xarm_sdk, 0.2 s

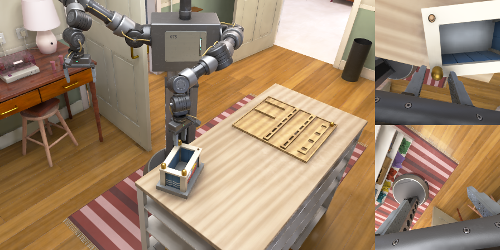R 344 -506 338, 0 0 -100, 0 -100 0, 110. L 581 -52 146, 0 0 -100, 71 -71 0, 43. Base. Camera 1761 -136 1141, -79 8 -61, 8 100 3
right.set_servo_cartesian([344.2, -506.1, 337.8, -180.0, 0.0, 0.0])
right.set_gripper_position(850)
left.set_servo_cartesian([581.0, -52.0, 146.3, -180.0, -0.1, 45.0])
left.set_gripper_position(331)
base.move(0.0, 0.0, 0.0)

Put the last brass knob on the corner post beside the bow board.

right.set_servo_cartesian([343.9, -506.0, 337.8, -180.0, 0.0, 0.0])
left.set_servo_cartesian([575.5, -35.9, 172.5, -179.9, 0.0, 45.1])
